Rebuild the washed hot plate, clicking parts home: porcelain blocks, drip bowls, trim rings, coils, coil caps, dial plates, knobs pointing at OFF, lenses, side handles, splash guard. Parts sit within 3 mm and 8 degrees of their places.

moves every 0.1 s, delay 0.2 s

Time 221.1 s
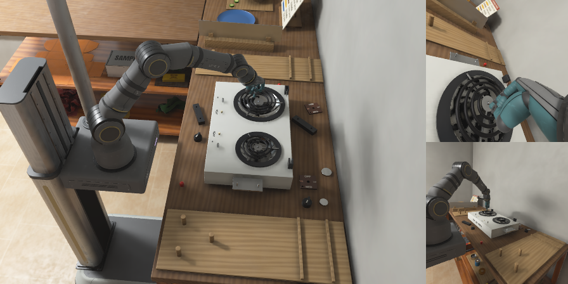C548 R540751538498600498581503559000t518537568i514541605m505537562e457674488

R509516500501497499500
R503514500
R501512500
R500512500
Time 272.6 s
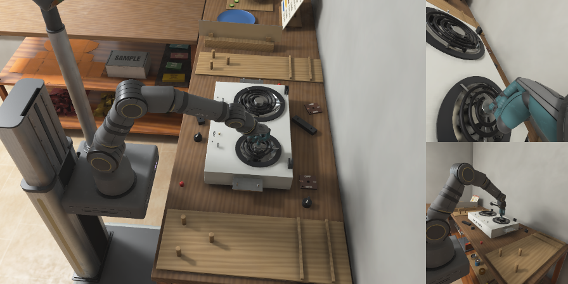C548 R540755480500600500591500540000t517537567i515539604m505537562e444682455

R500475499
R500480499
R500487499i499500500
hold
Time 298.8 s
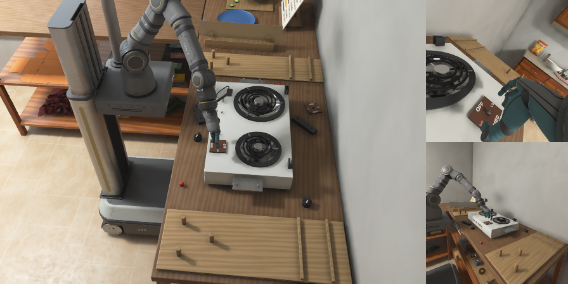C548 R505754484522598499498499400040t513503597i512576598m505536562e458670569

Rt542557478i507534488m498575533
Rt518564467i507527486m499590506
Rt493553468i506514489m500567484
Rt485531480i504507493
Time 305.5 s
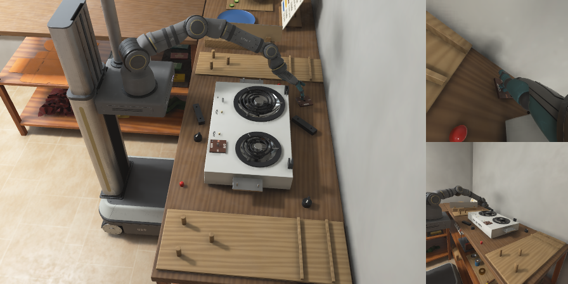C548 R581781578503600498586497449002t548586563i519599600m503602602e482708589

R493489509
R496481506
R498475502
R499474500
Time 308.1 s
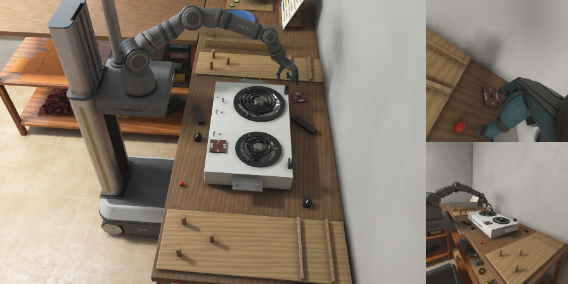C548 R579765581500600499587500451049t513499603i513584606m505537562e478699590

R521492484484460502500t498500500i500501500
R521500484483458500500i500500499
R519508485483457498500
R516519487487464497500
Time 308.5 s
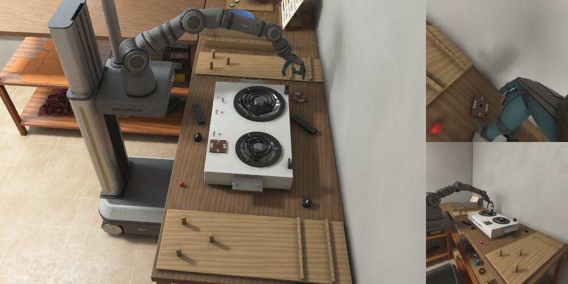C548 R585758577500599485599498486045t512501603i512579605m505537562e482699581

R513532488491476497500t500499500
R510537491t501500500
R506534494
R503525497
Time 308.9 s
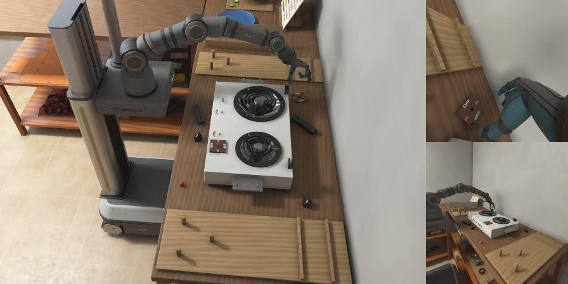C548 R590765573510596473598496522047t511499603i513579603m505537562e484704574

R501514498500500500500t501500500
hold
hold
hold
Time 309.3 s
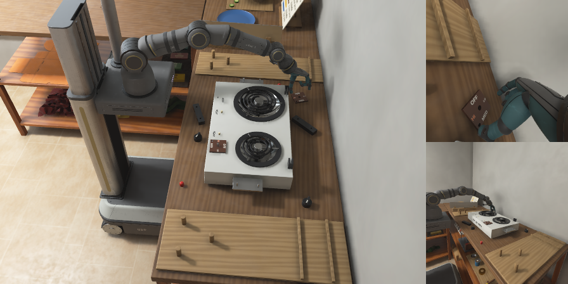C548 R591772572511595472597496524047t512499603i513579603m505537562e486708574

hold
R500509500
R500517500
R500522500
R500522500
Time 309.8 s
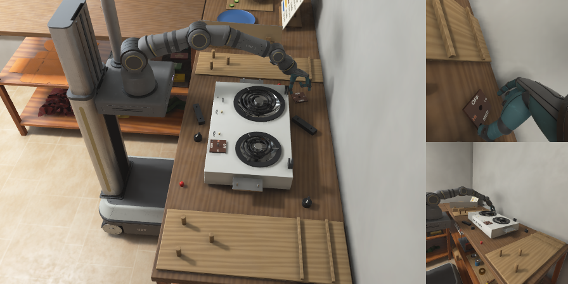C548 R591774572511596472597496524047t512499603i513579603m505537562e486709574

R499521499
R499518499
R499513499
Rt498500500
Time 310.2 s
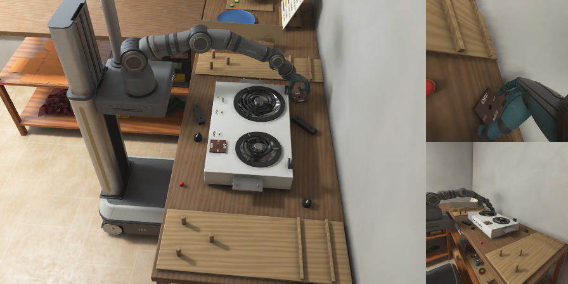C548 R591781572511595472597496524047t512499603i513579603m505537562e487712574

R500510498
hold
Rt502499500
hold
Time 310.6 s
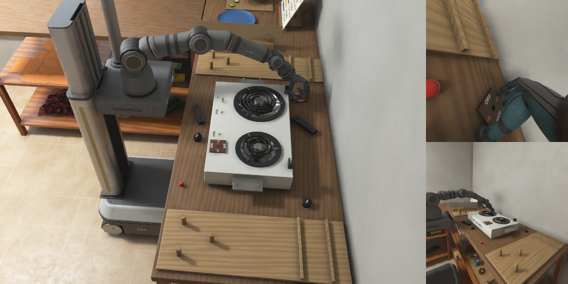C548 R591781573510595472597497524046t509500602i513579603m505537562e487714574

Rt504501498i500498496
Rt504505494i500495494
Ri500496494
Rt503506494i500496494
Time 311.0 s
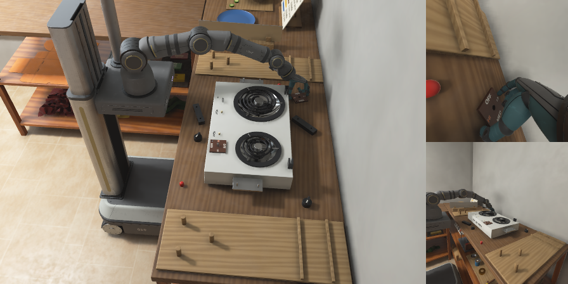C548 R591781572509595472597497524044t510500600i513576600m505537562e487714574

Rt503506494i500496494
Rt503506495i500495495
Rt502504498i500499500
Rt500503502i500496502m500500499
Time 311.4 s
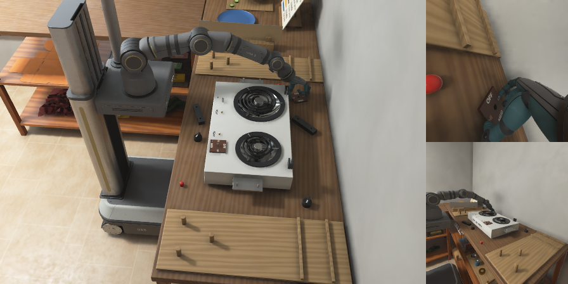C548 R591783572510596472597497524035t512507593i513572593m505537562e487714574

Ri501495502m500500498
Rt499504500i501492498m500500497
Rt501505499i501494498
Rm501500498
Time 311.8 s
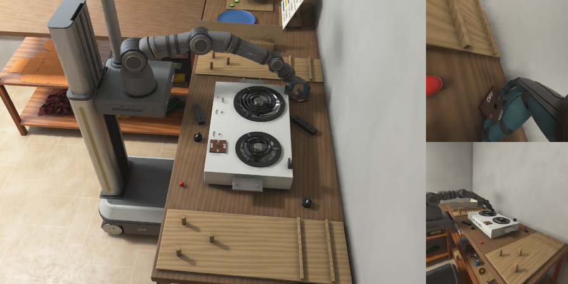C548 R591783572511595472597496524034t512507594i512571594m505537561e487714574

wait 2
R500497499
R500492499
R500487499
R500481499
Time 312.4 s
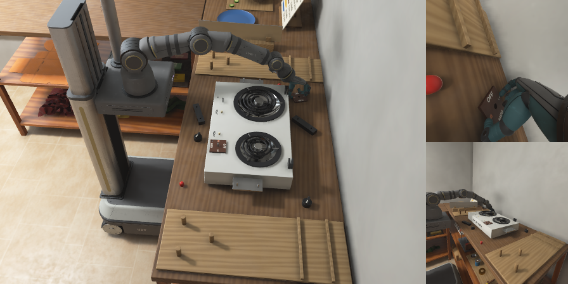C548 R591783572511596472597496524034t513508593i513571593m506537559e487713574

R499472499i501495499m500500499
R498463499t500506499i501494498m500500498
R496450498
R493441497500501500500t500508499i501493498m500500498
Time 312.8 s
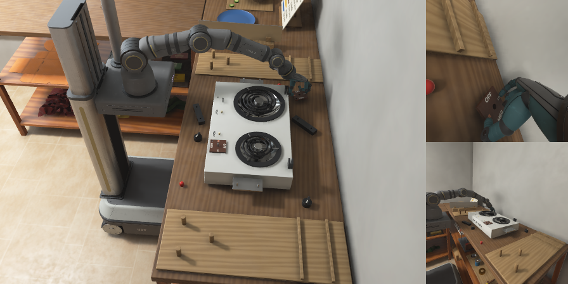C548 R591778572511596472597496524033t513508593i513570593m506537559e486711574

R485437494500508500500
R475440491500517501500t500509498i501491498m500500498
R463456487500528501500
R452473483500535501500t500511498i501489498m500500498
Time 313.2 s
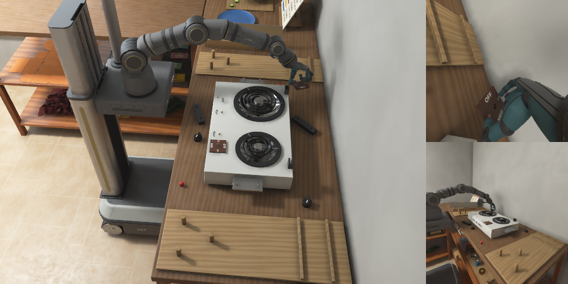C548 R589759571510595472598496520033t513508593i513570593m506537556e481696575

R444487479500540500500
R440493477500542500500
R438496476499543499500m500501499
R438498476499543500500e472489534
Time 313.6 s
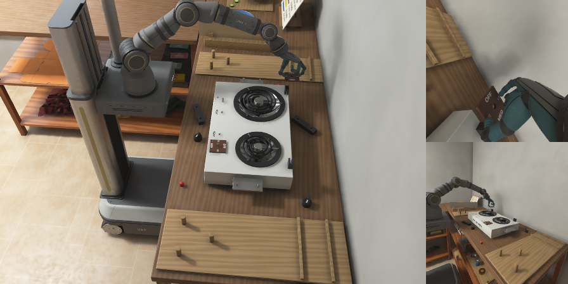C548 R574751566499596471599497485033t513508592i513571593m506537554e471685586

R438499476499543500500
R438499476499543500500
R438499476499543500500
R437499476499543501500
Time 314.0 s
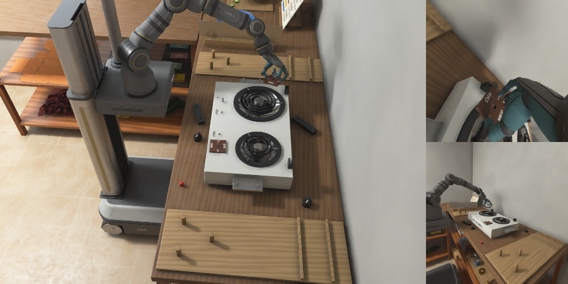C548 R555750559486596474582497444034t513508592i513571593m506538553e463681595

R437499476499543501500
R437500476499543501500
R438500476499543501500
R439500477500542501500
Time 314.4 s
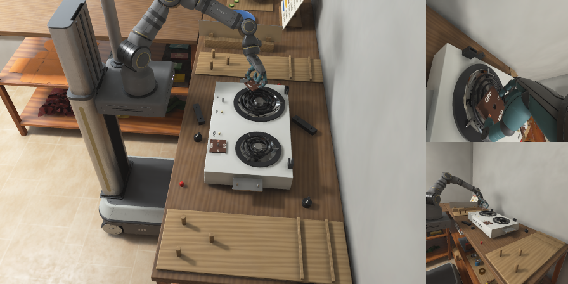C548 R535750552476596483549496413034t513508592i513571593m506538553e458680599

R444501479500539501500
R451504481500534501500
R466510487499523501500
R480514492
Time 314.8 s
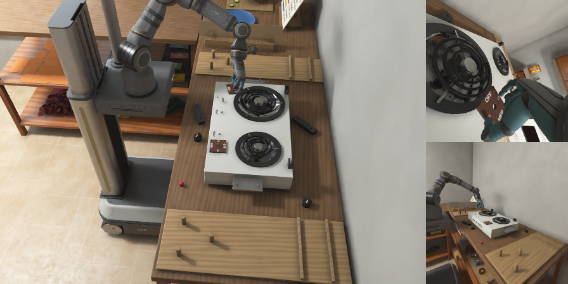C548 R516750546471596495508497400034t513508592i513571593m506538553e456678599

R491513496
R497508498500502500500
hold
hold
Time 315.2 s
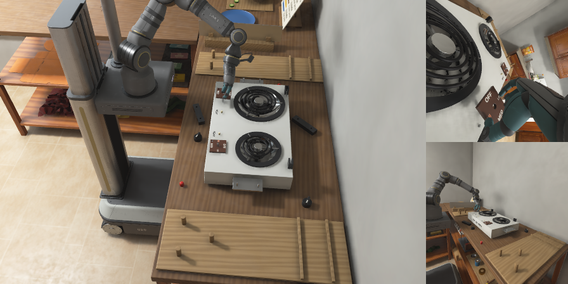C548 R510754544470595498493496400034t513508592i513571593m506538553e457679599

hold
hold
R500501499500500499500
R500503500501499497500
R500505500502498495500
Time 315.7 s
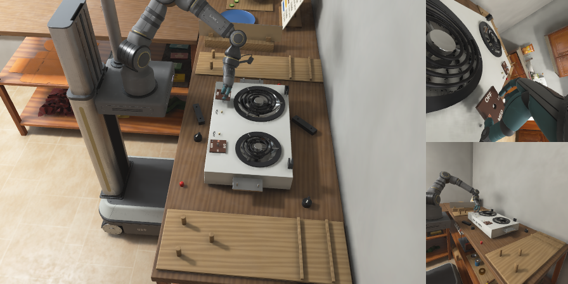C548 R509755544470595499492496400034t513508592i513571593m506538553e457679599

R500506500503497494500
R500507499502498495500
R500507499
R500508499
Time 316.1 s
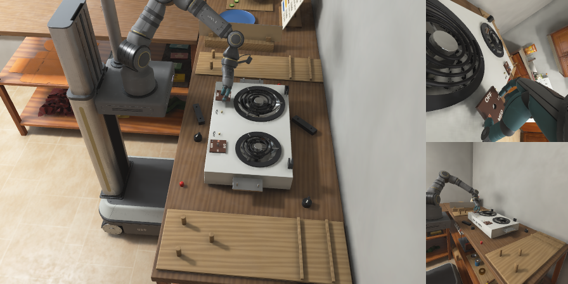C548 R509756544475597500494498400034t513508592i513571593m506538553e455678599

R500507499
R500507499
R500507499
R500508499
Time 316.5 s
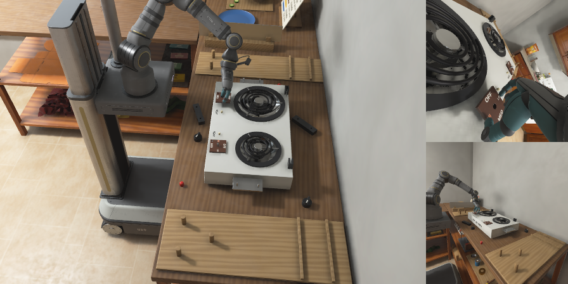C548 R509759544477597500495499400034t512508592i513571593m506538553e455678599

R501508499
R501508499
R501507499
Rt501509497i501491497m500500499
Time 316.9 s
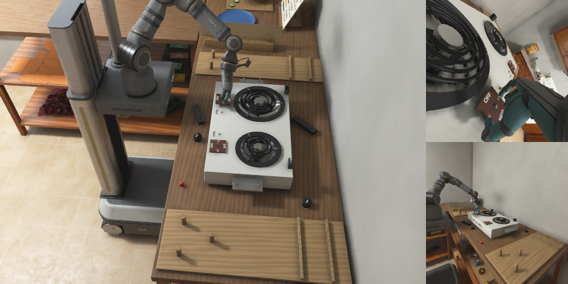C548 R510761544476597500495499400025t512514592i514564592m506538553e456679600

Rt501508497i501493497
Rt501498500i500497501m499499509
Rt501497501i500498502
Rt501499502i500498503
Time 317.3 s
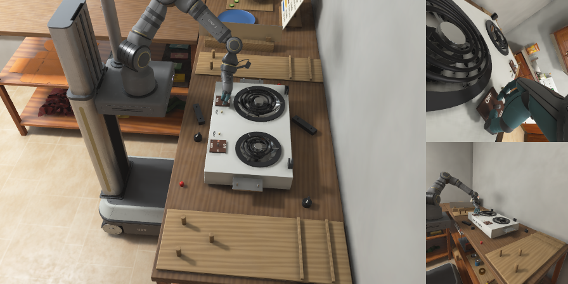C548 R510763544477597500495499400011t514523589i515555589m506537554e457680600

Ri500496501
Rt500504500i500495500
Rt500505500i500495500
Rt500505500i501495500
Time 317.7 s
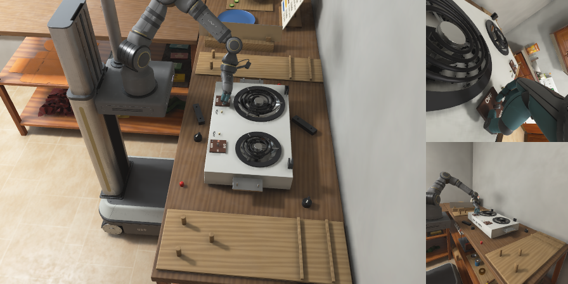C548 R510763544476597500495499400010t514522591i515552592m505537562e457680600

Ri500495500
Rt500503500i500495500
Rt500503500i500495500
Rt500503500i500500499
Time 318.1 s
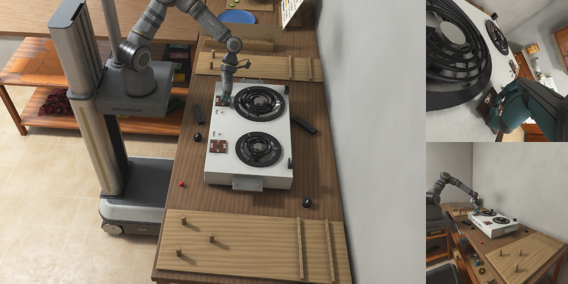C548 R510763544477597500495499400004t515526591i515548592m505537562e457680600

Rt500504499
Rt500501499i500503499
Rt500495500i499508500
Rt499489501i498513499
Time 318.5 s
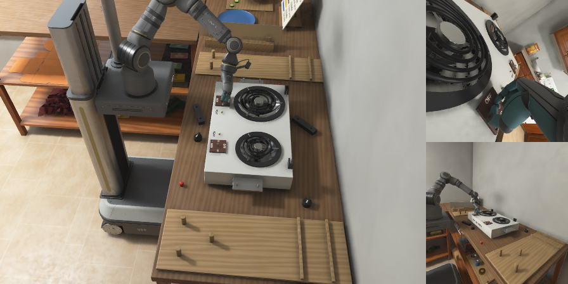C548 R510763544477597500495499400000t515530591i515548592m505537562e457680600

Ri499510500
Ri499505500
Rt500498499
Rt500499499
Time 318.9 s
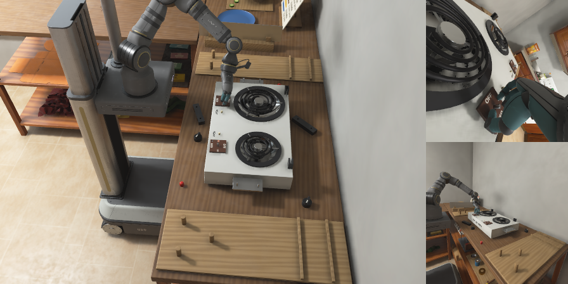C548 R510763544476597500495499400016t514520591i514559591m505537562e457680600

R500493499
R500484499
R500477499
R500474499
R500479499
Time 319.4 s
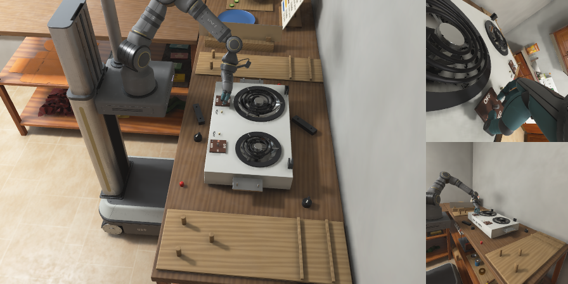C548 R510760544477597500495499400016t514520590i514559592m505537562e455678599

hold
hold
hold
hold
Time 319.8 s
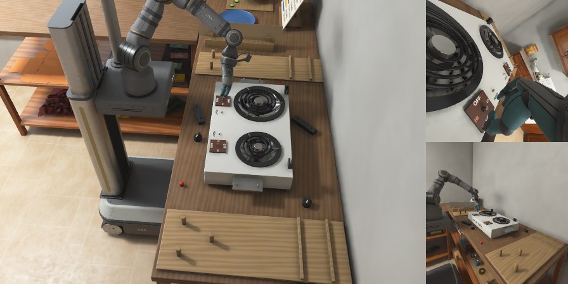C548 R510754544477597500495499400016t514520590i514559592m505537562e453676598

hold
Ri500500501
Rt501497505i500504506m500500506
Rt501488512i500514512m499504522
Rt502477514i502524512m499525538
Rt499474509i503522507m498547537
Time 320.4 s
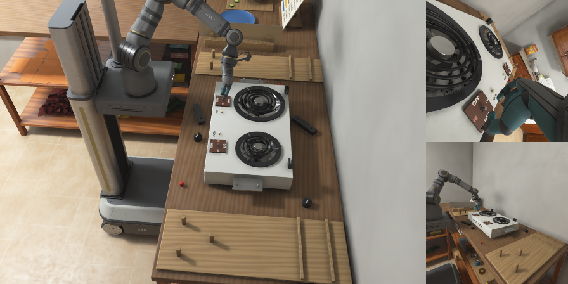C548 R510754544476597500495499400019t514518593i514562595m505537565e453676598

Ri504516501m497544523
Rt498490498m501533506
Rm501515499
hold
